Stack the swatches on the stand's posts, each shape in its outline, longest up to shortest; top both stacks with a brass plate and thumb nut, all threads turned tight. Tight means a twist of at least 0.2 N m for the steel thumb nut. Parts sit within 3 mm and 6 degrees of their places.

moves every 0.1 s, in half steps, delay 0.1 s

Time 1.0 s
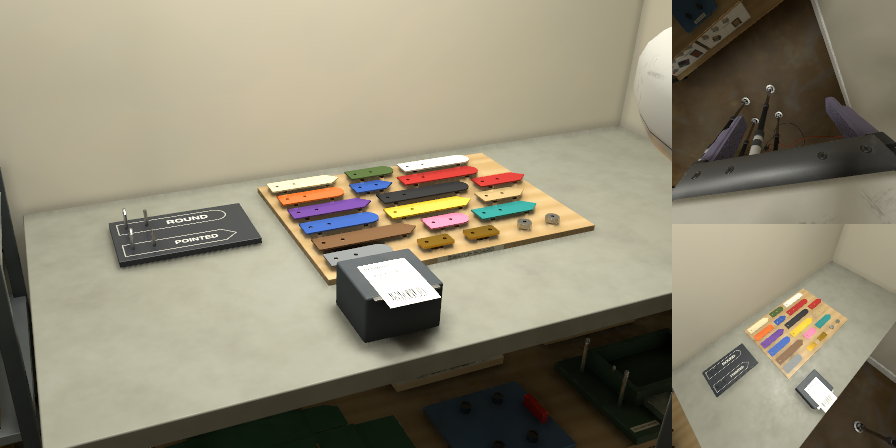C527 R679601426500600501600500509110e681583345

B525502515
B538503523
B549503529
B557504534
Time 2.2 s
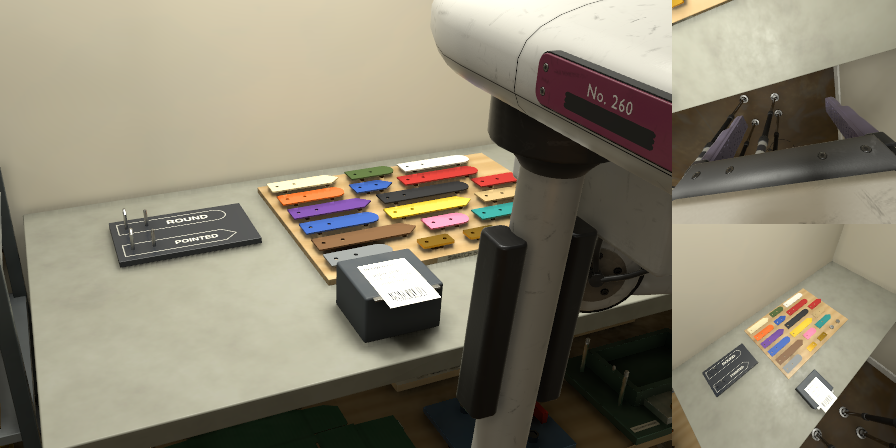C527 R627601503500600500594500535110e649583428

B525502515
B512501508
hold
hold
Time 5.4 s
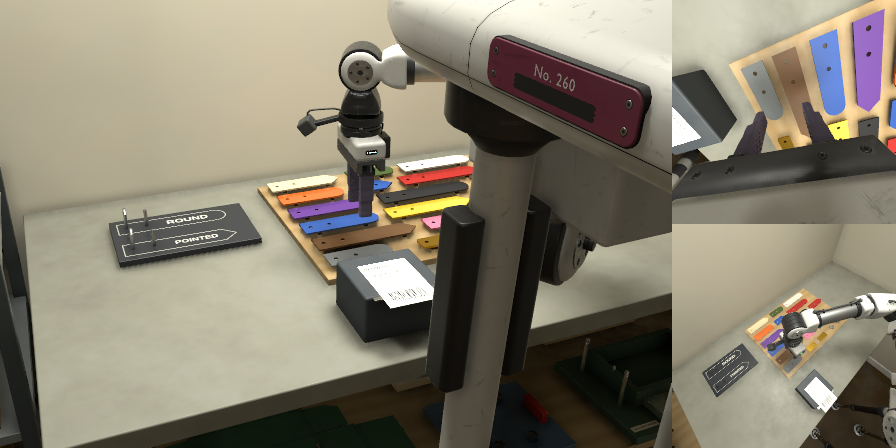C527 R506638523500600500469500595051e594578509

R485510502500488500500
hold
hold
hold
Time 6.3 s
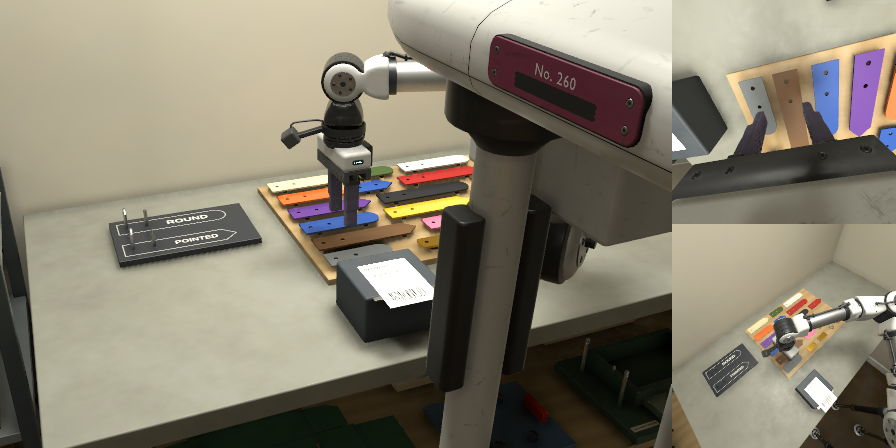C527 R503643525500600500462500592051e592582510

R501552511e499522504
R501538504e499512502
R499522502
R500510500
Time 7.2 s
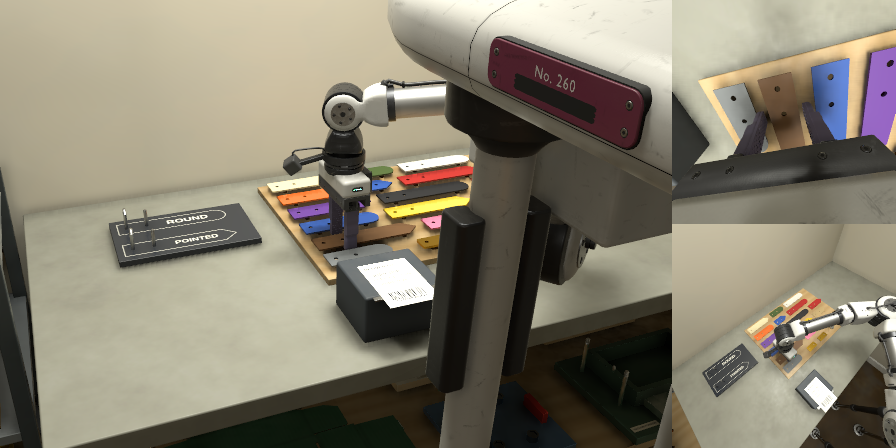C527 R503653526500600500463500593051e592586511

hold
hold
hold
R500498500
R500488500
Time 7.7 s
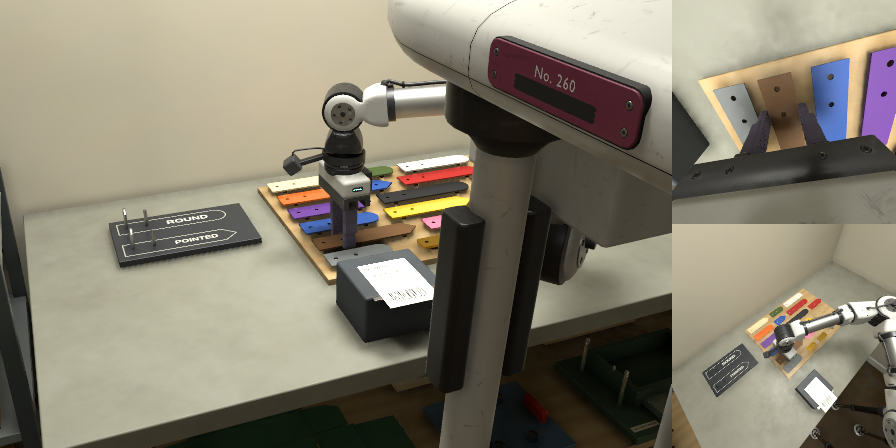C527 R503653526500600500463500593039e592586511

R500472500
R500448500
R496430501
R479430502e481462501
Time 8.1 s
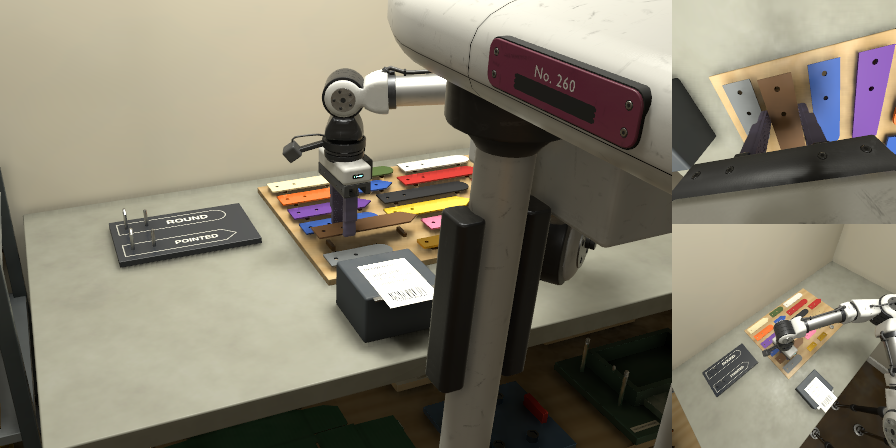C527 R503643527500600500463500593039e592582510

R458444503
R429468503
R408488503500502500500
R395500504e397496527
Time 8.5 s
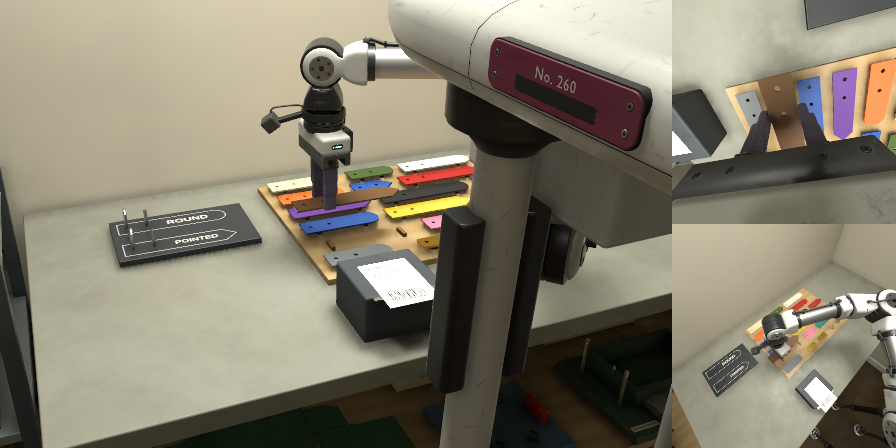C527 R490635527500600499463501593039e579578514

R391502505e397496521
R391500505e392500515
R391502505e392506509
R390502507e389506502
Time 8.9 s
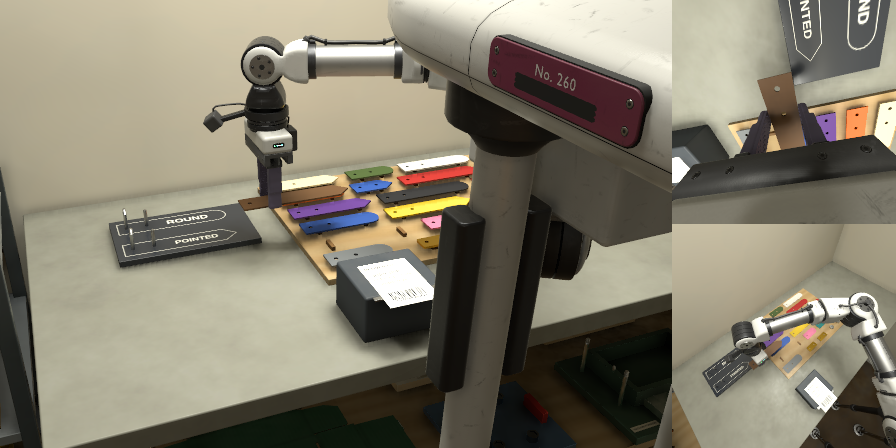C527 R467635528501600499463501593039e557578518

R390500507e393506495
R391500505
R391500505
R389502504
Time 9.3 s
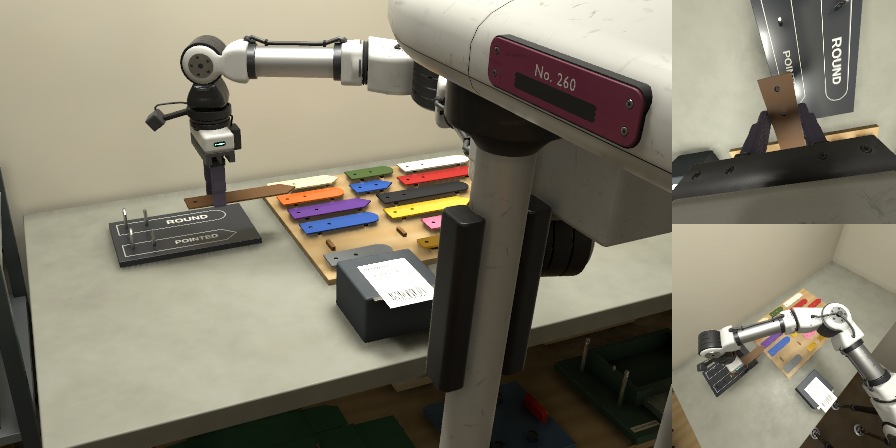C527 R445635529500600499463501593039e534580515

R390500507e382510463
R393502505e382510452
R398500507504502501500e385510443
R413502505e400514441
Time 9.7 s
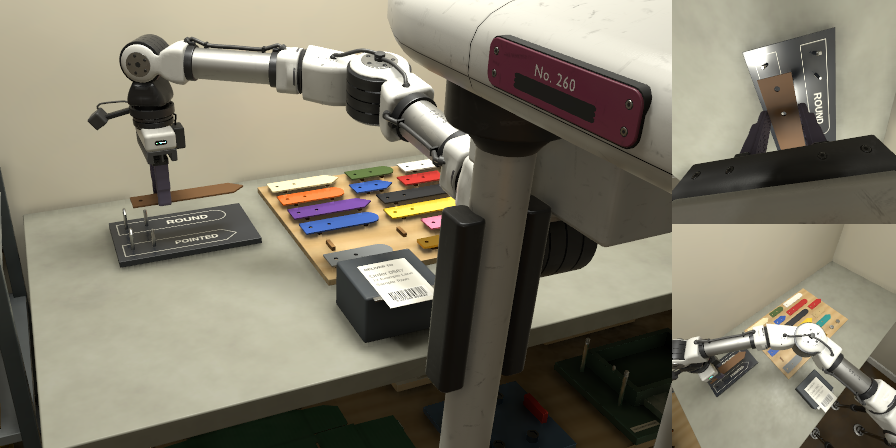C527 R422635530501600499464501593039e509583506

R430504505e413512440
R455508504
R474508503
R491506504
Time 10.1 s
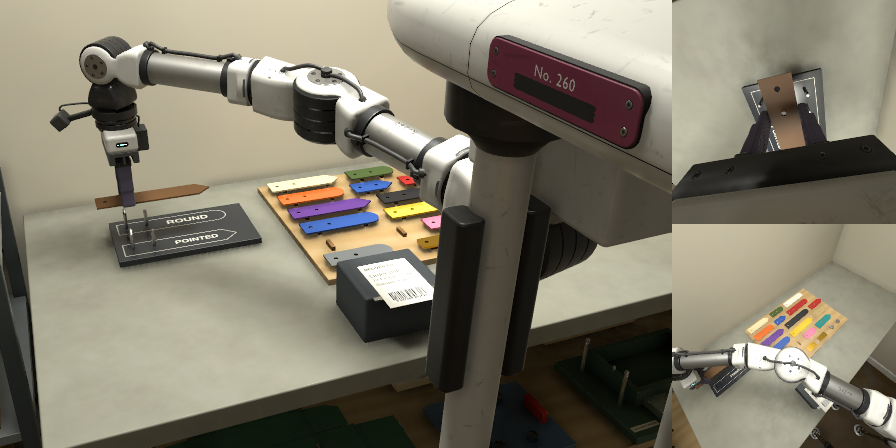C527 R412637530500600500464500593039e495585496

hold
hold
hold
R507502498
R517504490
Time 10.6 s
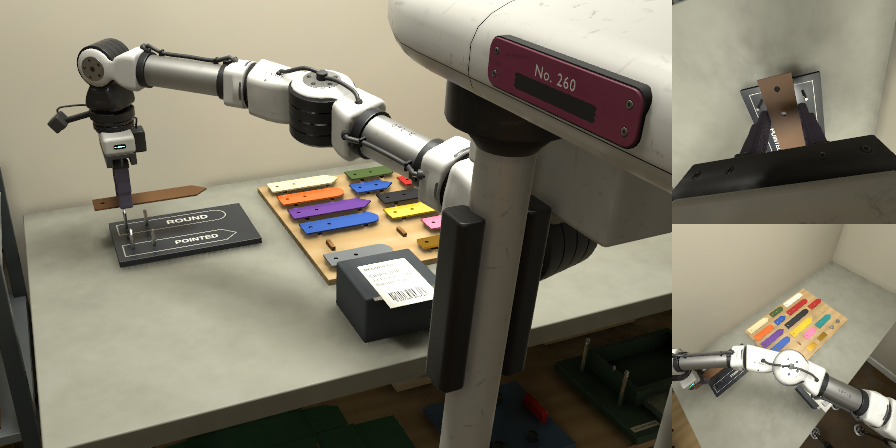C527 R412637530500600500464500593039e496585496

R535508481
R547512472
R549518472
R540520476
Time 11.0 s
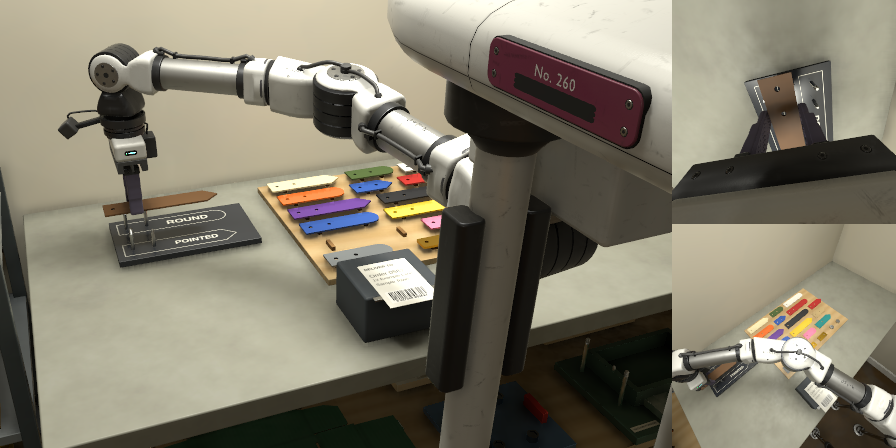C527 R419639526500600501464499593039e509584506

R525520484
R513516491
hold
hold
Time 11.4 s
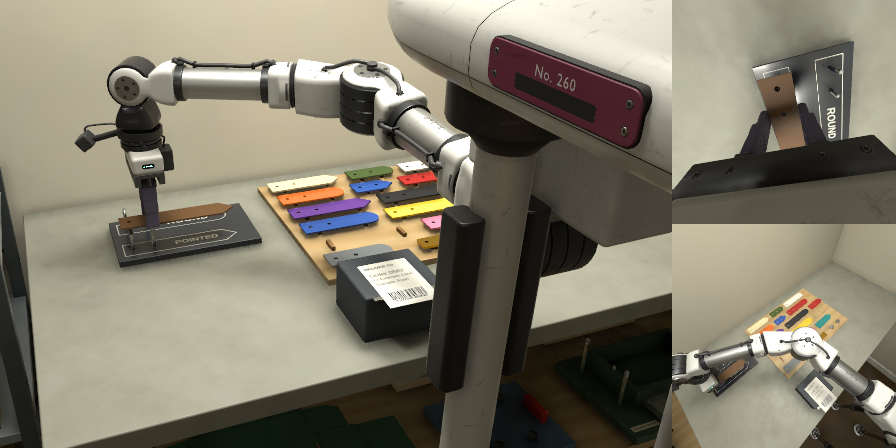C527 R424643523500600500464500593039e513586508

hold
R500504500
R500508500500498500500
R499510502
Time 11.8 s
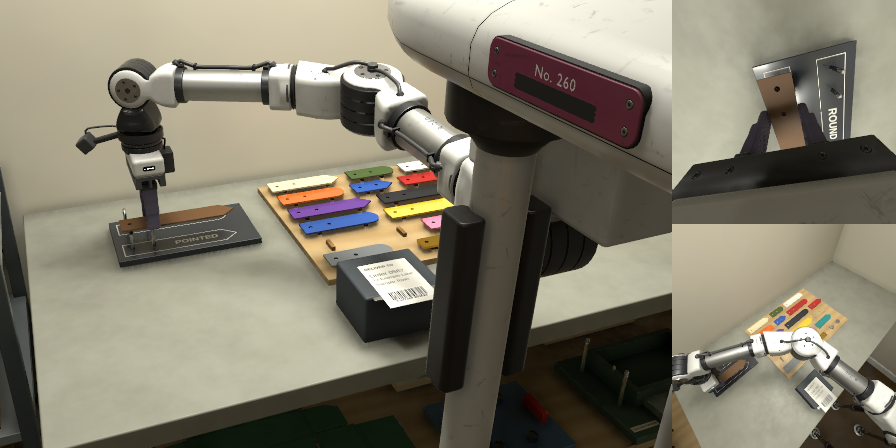C527 R424644523500600500464500593039e513586508

R499510502e498500499
R500512500e498498499
R501510498
R500510500
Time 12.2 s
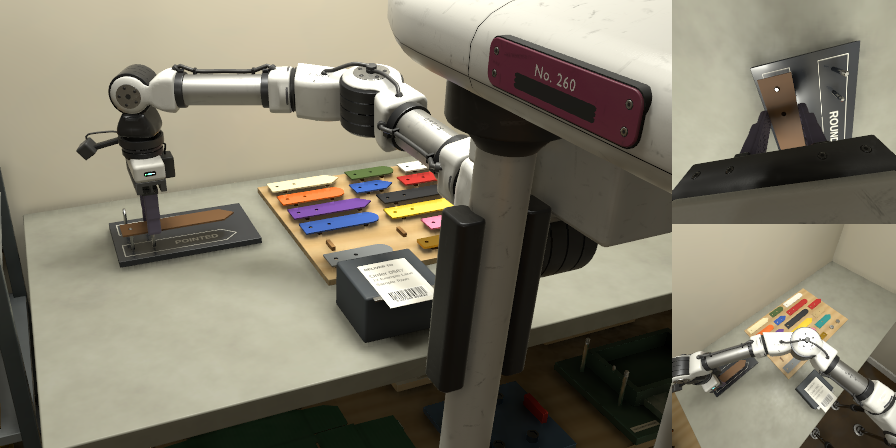C527 R424646523500600500463500593039e513586508

R500510500
R500512500
R500512500
R500512500
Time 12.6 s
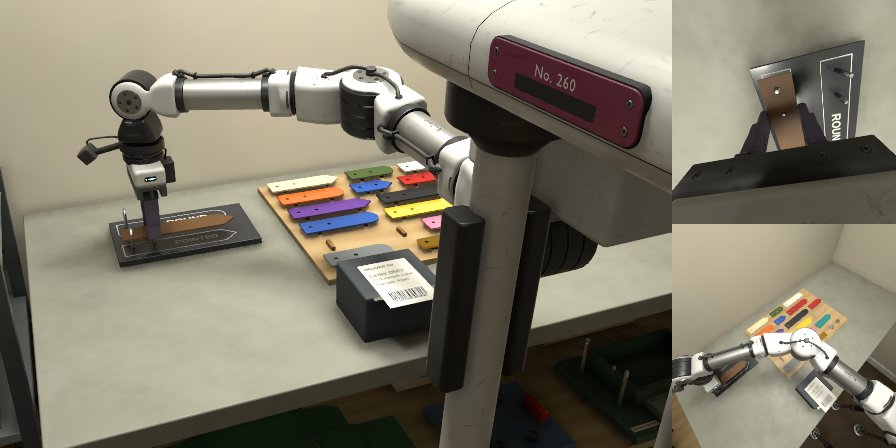C527 R424648523500600500463500593039e513588509

R500510500
R500510500
R500510500
R500510500
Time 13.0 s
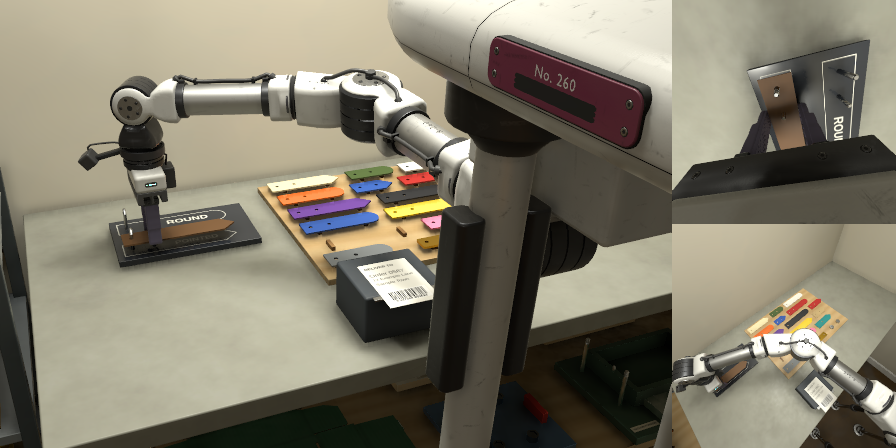C527 R424650523500600500463500593039e513589509

R500510500
R500510500
R500512500
R500512500
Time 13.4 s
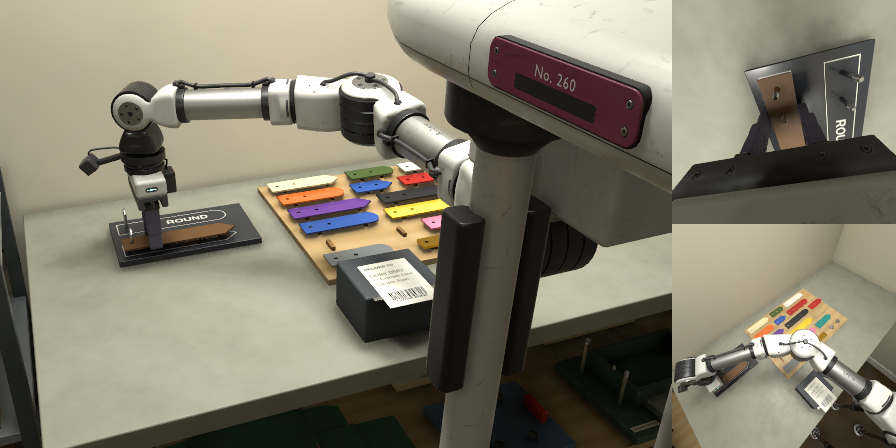C527 R424653523500600500463500593039e513590509

R500510500
R500508500500500500511
hold
hold
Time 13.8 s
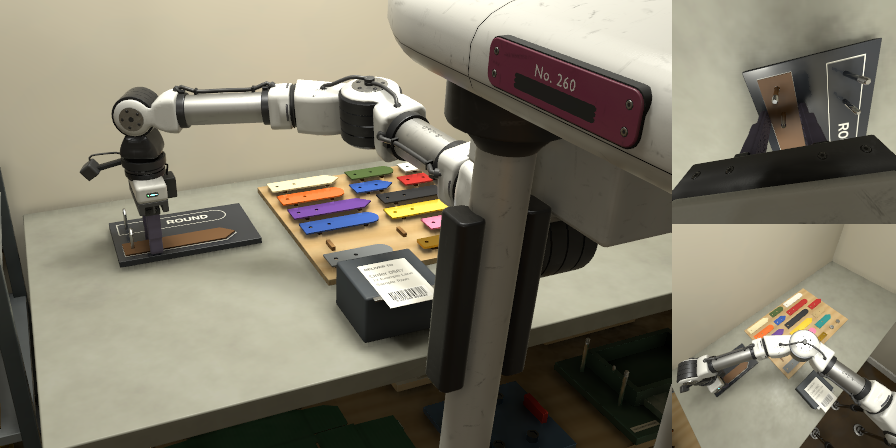C527 R424654523500600500463500593039e513591509

hold
hold
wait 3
R500488500
R502472501
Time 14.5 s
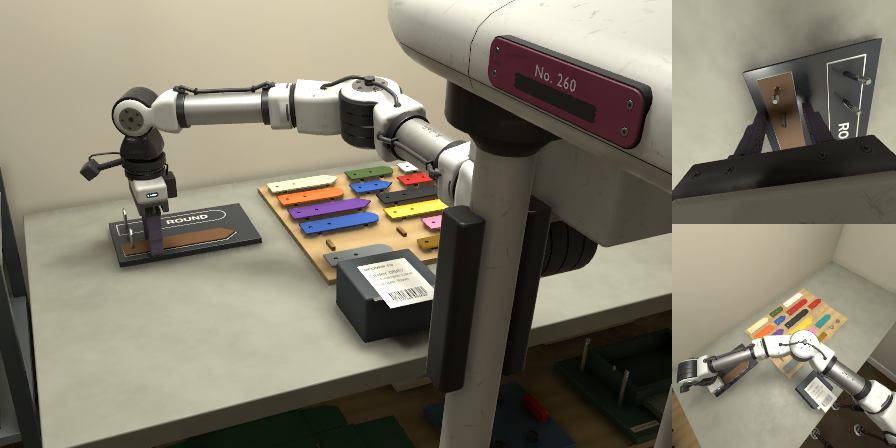C527 R424654523500600500463500593050e513591509

R506450502e508470500
R515440504e518462503
R542448514e541468516
R571470522e571480528
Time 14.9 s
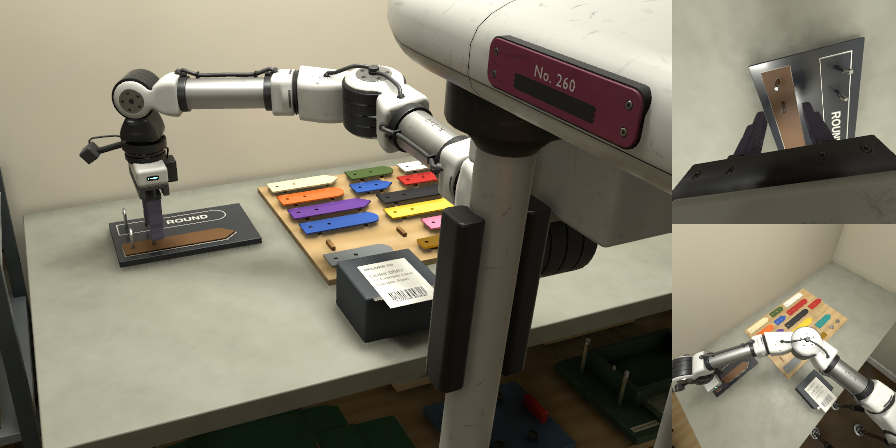C527 R426644524500600501463499593050e517585510

R594488528e592488534
R606496530e605490532
R610500531498500499500e607492526
R610500531e609492518
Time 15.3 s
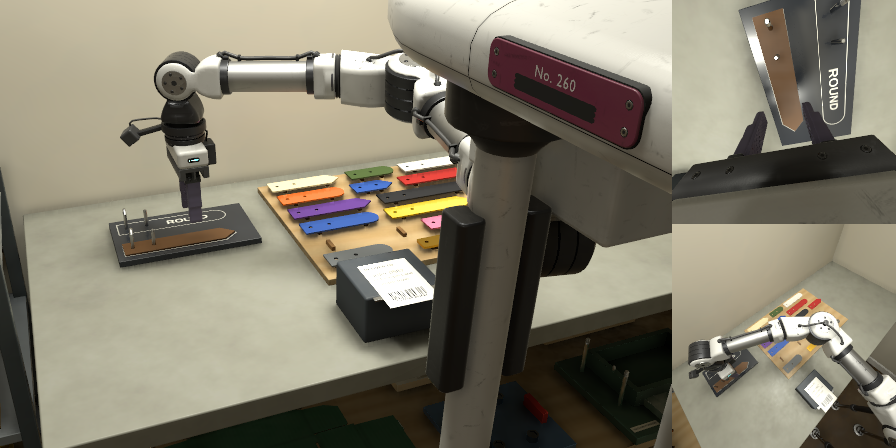C527 R446641530500600501463499593050e538582517

R610500531e607494511
R609500533e600496505
R609500533e600496499
R610500531e600496493
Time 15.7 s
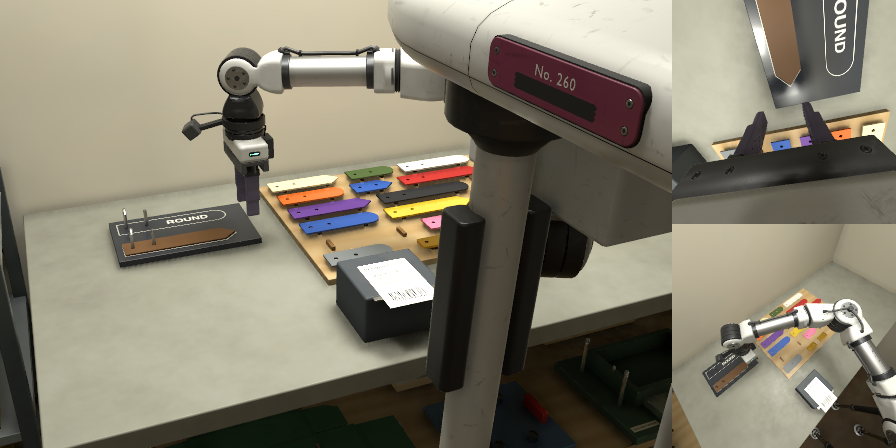C527 R468641536500600500463500593050e560581518

R610500531e597498488
R607500532e594500483
R607500532e591500478
R610500531e586500474
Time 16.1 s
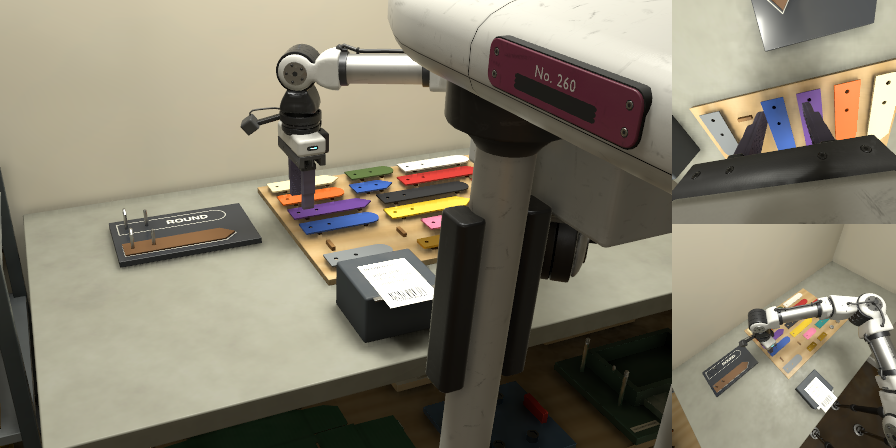C527 R491641543500600500463500593050e580581515

R610500531e585502470
R609500533e578500468
R607502532e574502465
R607502532e570506464
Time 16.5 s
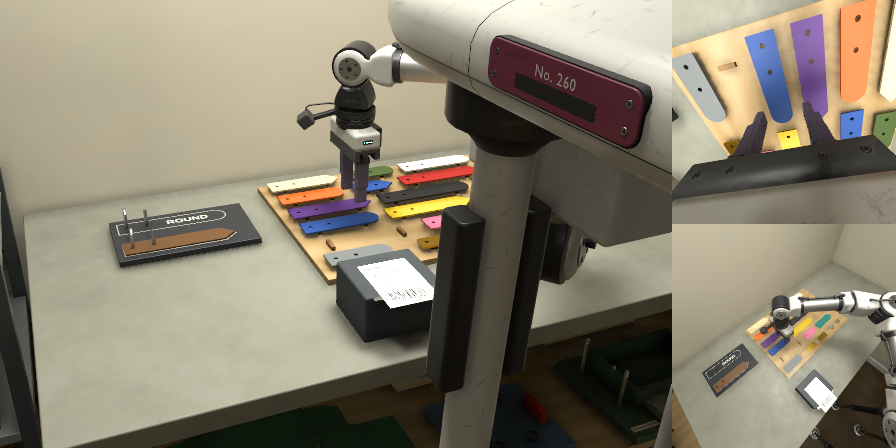C527 R514641550500600500463500593050e596581508

R600506530500500500500e562508465
R588512527e550512470
R560520517e533512480
R531522509e517512490
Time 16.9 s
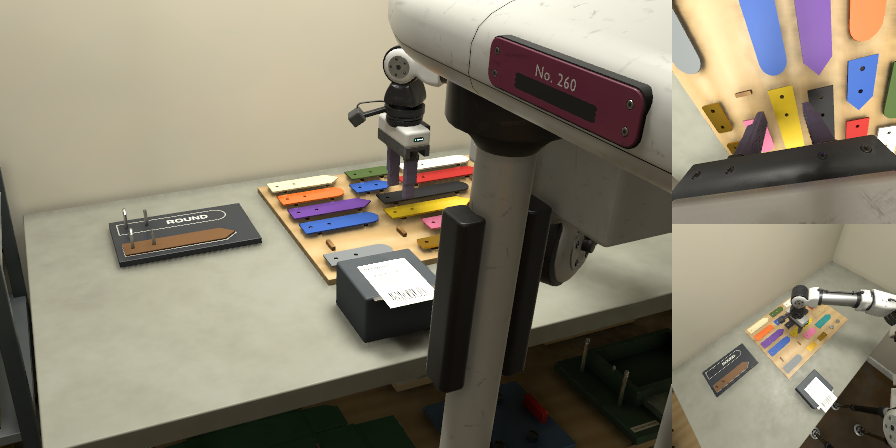C527 R534643555500600500463500593050e607583502

R512516503e505506497
hold
hold
hold
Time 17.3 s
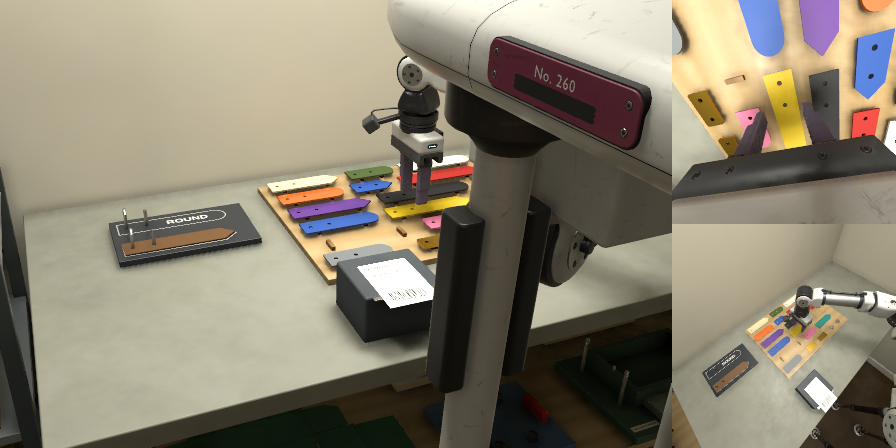C527 R536646556500600500463500593050e608584501

R498510499
R498522501
R499530502500498500500
R499530502
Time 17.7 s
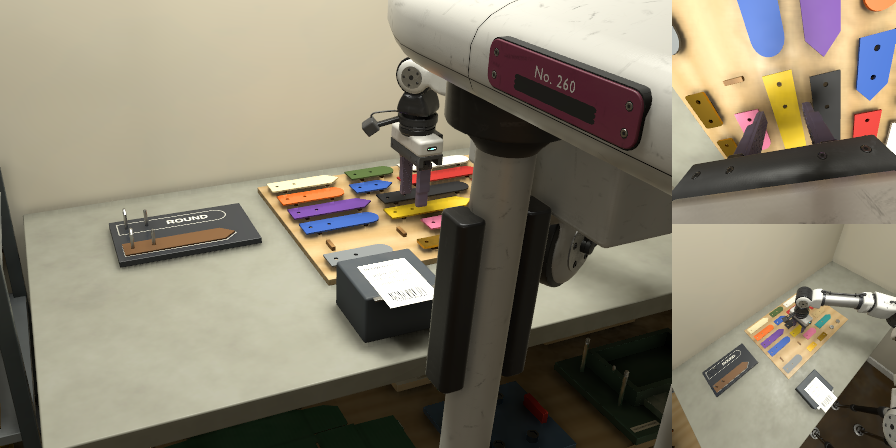C527 R536648556500600500463500593050e608586502

R500522500
R500512500
R500506500
hold
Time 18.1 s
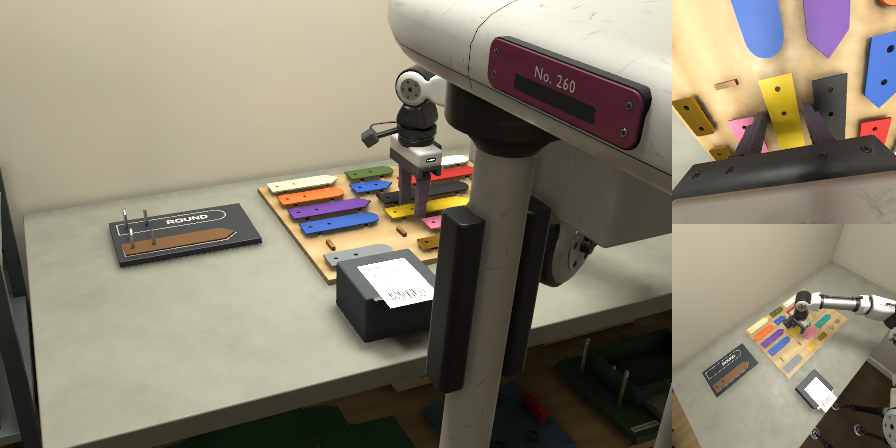C527 R536652556500600500462500593050e608588502

hold
R500498500500500500479
hold
hold
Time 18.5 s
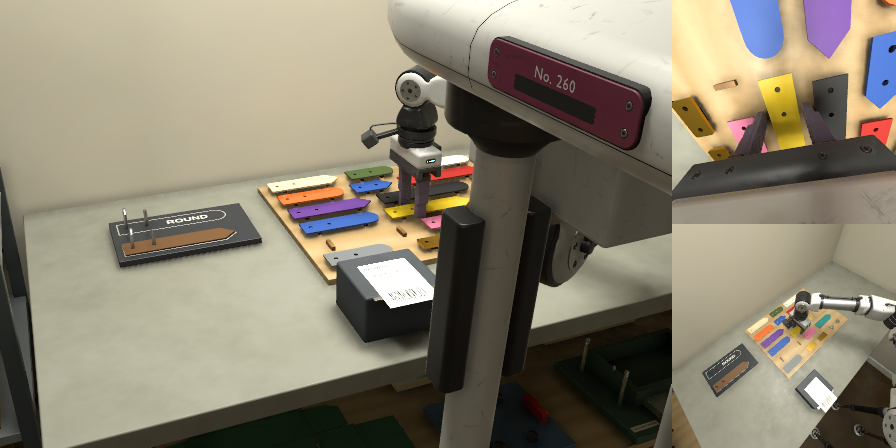C527 R536653556500600500462500593050e608588502

hold
hold
hold
R500498500
R500488500
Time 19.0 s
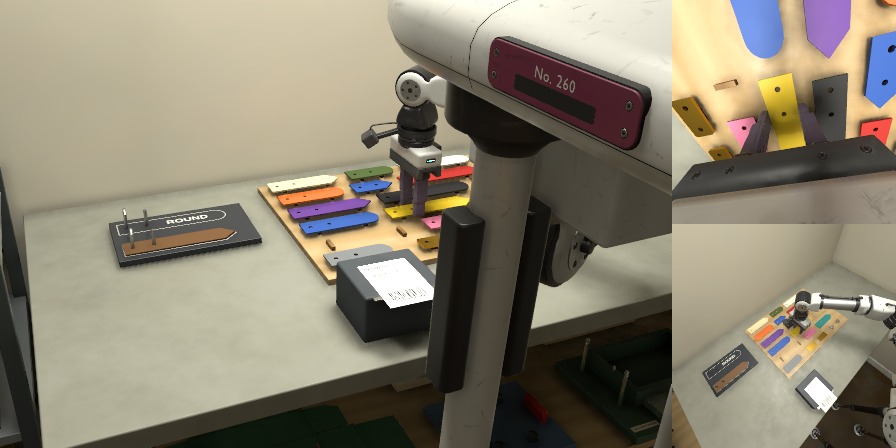C527 R536652556500600500462500593039e608588502

R498474499e496480501
R488454497e494470500
R473444492e484468506
R444458484e468480518
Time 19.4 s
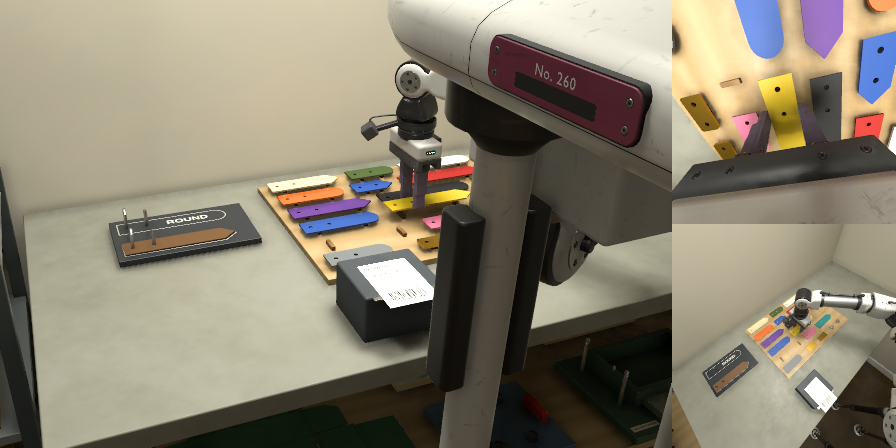C527 R534646556500600500462500593039e606583502

R417478477e453488528
R398494469e438490535
R393498468e430492536
R393500468e426498535
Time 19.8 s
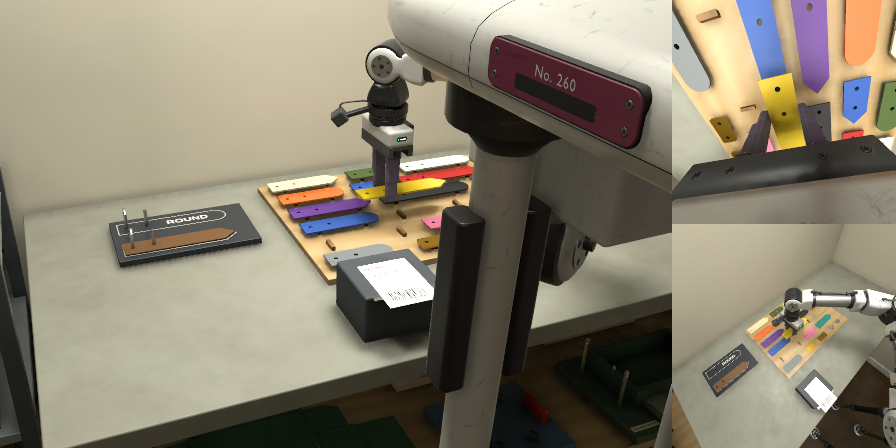C527 R517641551500600500462500593039e594581509

R393500468e420498534
R391502467e417500531
R391500467500502500500e411500527
R391500467e413502521
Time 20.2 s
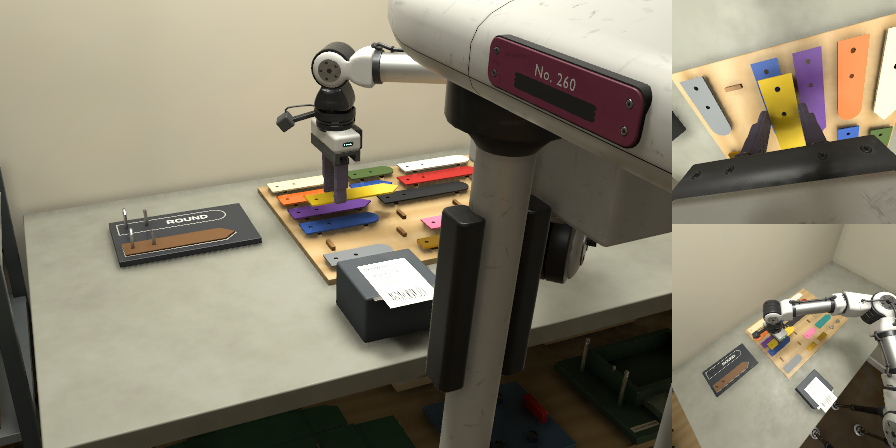C527 R494641544500600500463500593039e577581516

R393500468e406500517
R391500467e403500512
R391500467e402506508
R391500467e402506502
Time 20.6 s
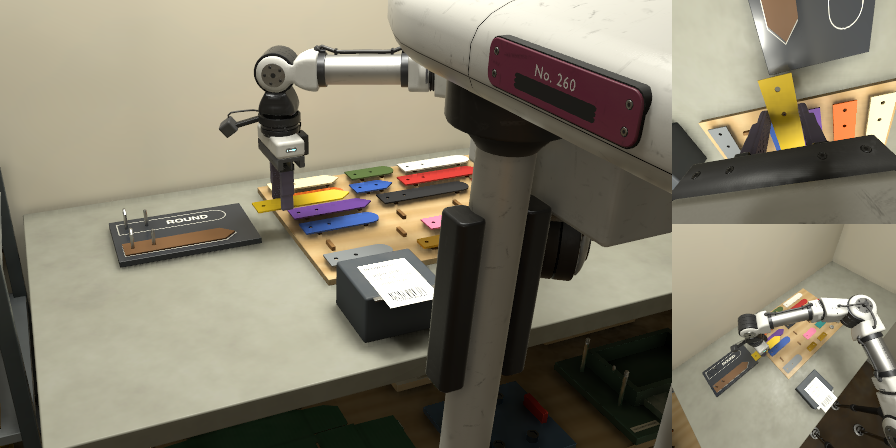C527 R471641537501600500463500593039e557581518

R390500469e400504495
R390500469e399504488
R391500467e395508483
R393500468e397504475
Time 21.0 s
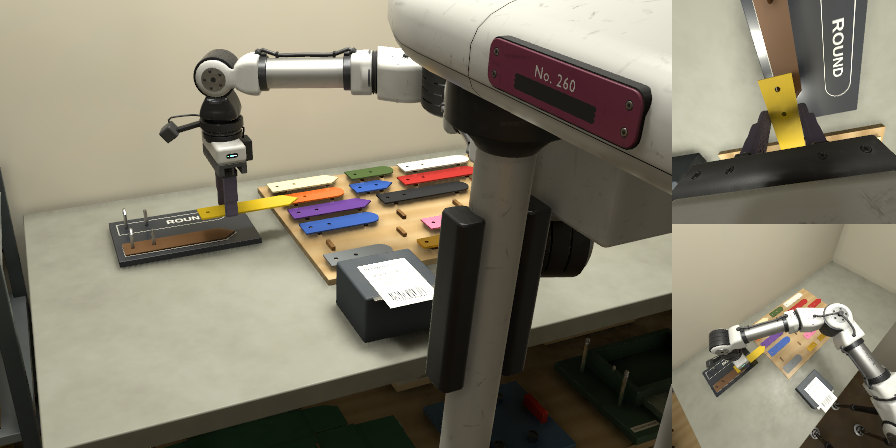C527 R449641531501600499463501593039e535583516

R398500471
R411500475
R429504478
R454506487
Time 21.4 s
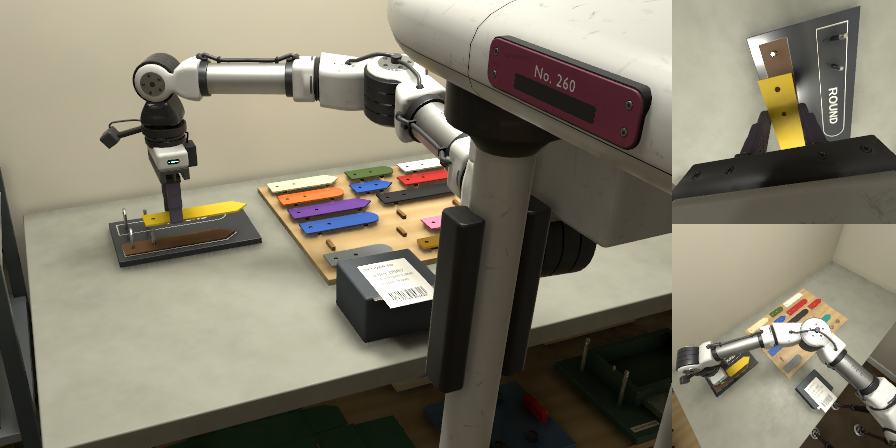C527 R429642525501600499463501593039e516585510

R473508492
hold
R496502499
hold
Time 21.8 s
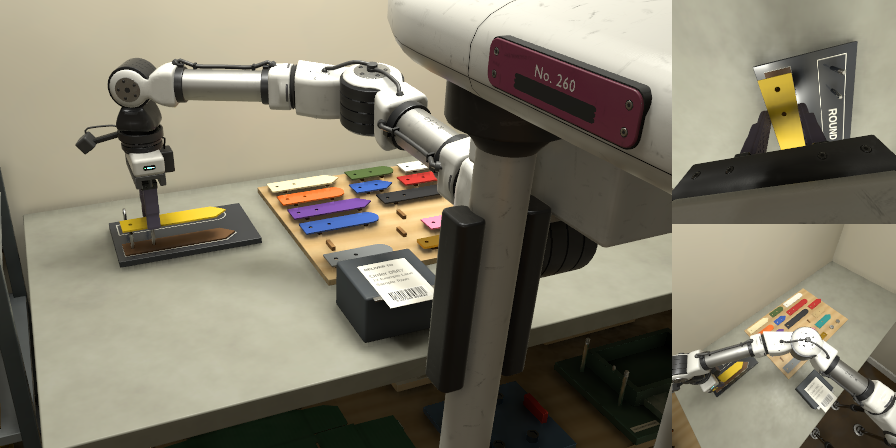C527 R424643523500600500463500593039e513586508

R500500500
R500500500500502500500
R500504500
R500508500
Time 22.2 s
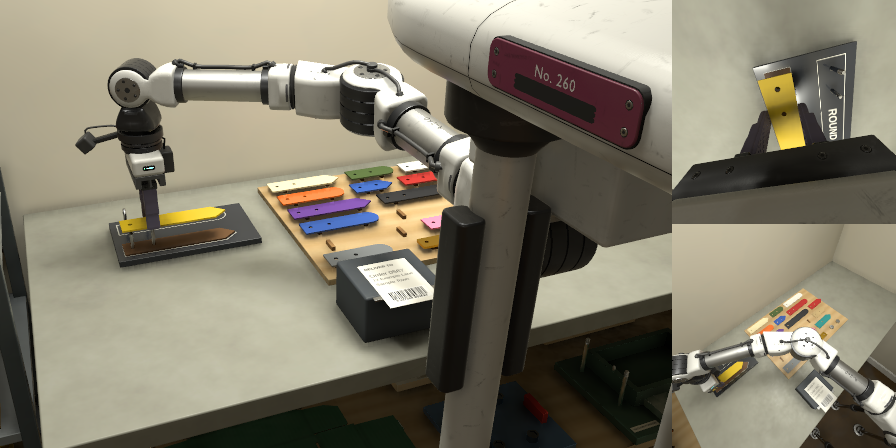C527 R424643523500600500464500593039e513586508

R500512500
R500512500
R500512500
R500510500
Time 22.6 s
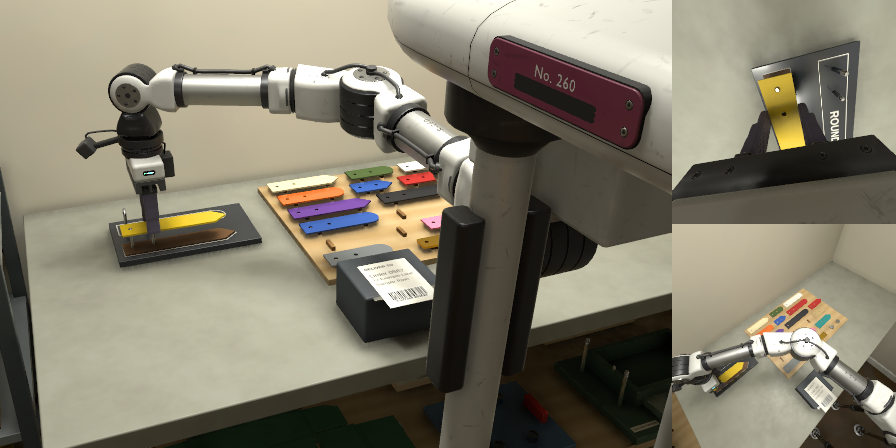C527 R423646523500600500464500593039e513587508

R500510500e498498499
R500510500
R500510500
R500512500
